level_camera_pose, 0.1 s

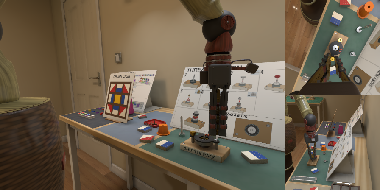R 206 167 458, -1 100 -1, 30 1 95, 13. Base. Camera 251, -1 13 99, 100 5 0
R551542364499600499530501595013 B500500500

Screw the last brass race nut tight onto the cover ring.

R551543364499600499514501599000
